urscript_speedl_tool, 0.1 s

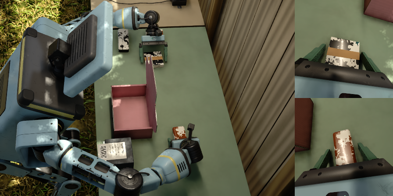R 240 1525 868, -10 73 68, 99 -1 16, 85. L 127 1523 1324, 9 71 -70, -99 0 -12, 110. Base. Camera 1541, 5 81 58, 100 -6 0

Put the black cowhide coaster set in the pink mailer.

speedl(in_tool([-0.007, 0.001, 0.004, 0.00, 0.00, 0.00]), a=5) # right
rq_move(150) # right
speedl(in_tool([0.000, 0.000, 0.000, 0.00, 0.00, 0.00]), a=5) # left
rq_move(93) # left
set_base([0.000, 0.000, 0.00])
